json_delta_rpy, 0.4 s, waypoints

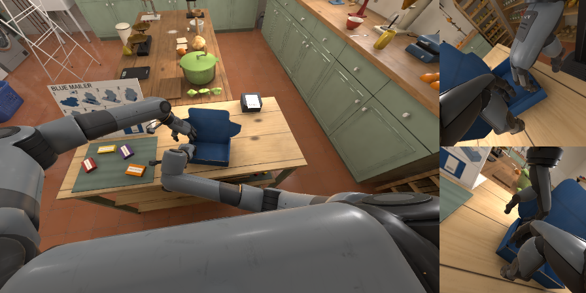R 442 103 866, -2 2 -100, 97 -24 -2, 52, tips 17 12 124, 27 81 125, 6 81 124, -16 81 121. L 542 110 883, 3 11 -99, 19 97 12, 53, tips 16 -12 124, 27 -81 125, 6 -81 125, -16 -81 121. Head -8 59. Camera 114 -10 1493, 51 -7 -85, -14 -99 0

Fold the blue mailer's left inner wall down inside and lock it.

{"right": {"position": {"x": -0.9, "y": -2.9, "z": -13.0}, "rotation": {"roll": -0.6, "pitch": 2.2, "yaw": -0.2}, "grip": 0.56, "thumb": {"thumb_x": 0.1, "thumb_y": 0.1, "thumb_z": 0.0}, "index": {"index_x": 0.0, "index_y": 3.2, "index_z": 1.3}, "middle": {"middle_x": 0.0, "middle_y": -0.1, "middle_z": 0.5}, "ring": {"ring_x": -0.3, "ring_y": 0.6, "ring_z": 0.4}}, "left": {"position": {"x": 1.6, "y": 11.7, "z": -12.5}, "rotation": {"roll": 5.3, "pitch": -0.8, "yaw": 0.0}, "thumb": {"thumb_x": 0.1, "thumb_y": 0.0, "thumb_z": 0.0}, "index": {"index_x": -0.3, "index_y": -0.3, "index_z": 0.0}, "ring": {"ring_x": 0.2, "ring_y": -0.2, "ring_z": 0.0}}}
